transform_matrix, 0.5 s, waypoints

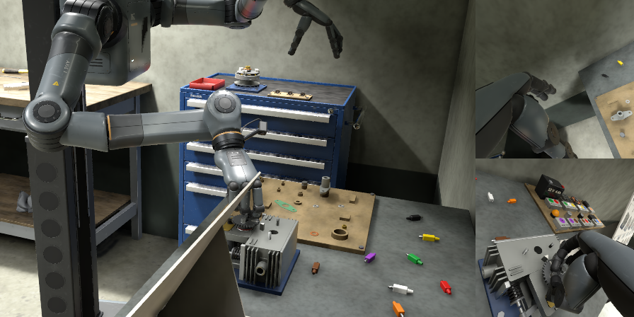R 473 -483 88, 5 -3 -100, 39 -92 5, 0, tips 17 35 107, 25 56 109, 6 45 64, -14 43 57. L 606 -11 363, 0 0 -100, -100 0 0, 96, tips 17 13 122, 29 -106 123, 6 -107 125, -18 -107 121. Base. Camera 523 -1417 522, -7 95 -32, 99 9 4
right matrix: 0.920 0.387 0.054 0.473 0.389 -0.921 -0.028 -0.483 0.038 0.047 -0.998 0.088; gripper: 0.000; thumb: 0.017 0.035 0.107; index: 0.025 0.056 0.109; middle: 0.006 0.045 0.064; ring: -0.014 0.043 0.057
left matrix: 0.000 -1.000 0.000 0.606 -1.000 0.000 0.000 -0.011 0.000 0.000 -1.000 0.363; gripper: 0.096; thumb: 0.017 0.013 0.122; index: 0.029 -0.106 0.123; middle: 0.006 -0.107 0.125; ring: -0.018 -0.107 0.121
base: 0.000 0.000 0.000

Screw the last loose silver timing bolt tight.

right matrix: 0.957 0.288 0.044 0.473 0.289 -0.956 -0.039 -0.484 0.031 0.050 -0.998 0.090; gripper: 0.003; thumb: 0.017 0.032 0.107; index: 0.025 0.060 0.109; ring: -0.013 0.042 0.057
left matrix: 0.000 -1.000 -0.001 0.606 -1.000 0.000 0.000 -0.012 0.000 0.001 -1.000 0.363
